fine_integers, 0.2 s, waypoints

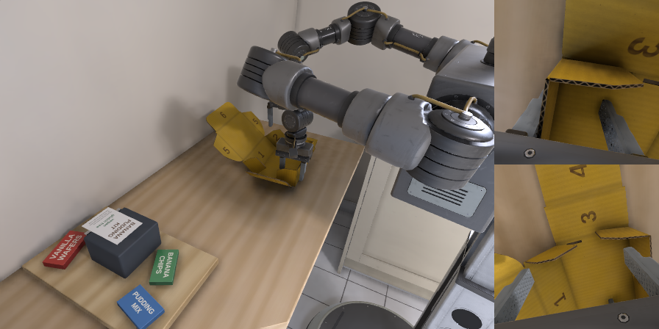R 582 -116 1014, -8 -2 -100, -96 -25 8, 110. L 458 21 921, -3 -1 -100, 97 25 -3, 57. Base. Camera 49 785 1517, 52 -66 -55, -77 -63 3
58197,-11587,101431,24325,-18801,-770,11000,45769,2105,92059,-19110,-24752,366,5712,0,0,0

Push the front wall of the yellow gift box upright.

58478,-11686,100115,24404,-18692,-767,11000,45984,2219,91456,-19049,-24664,537,5769,5,0,3
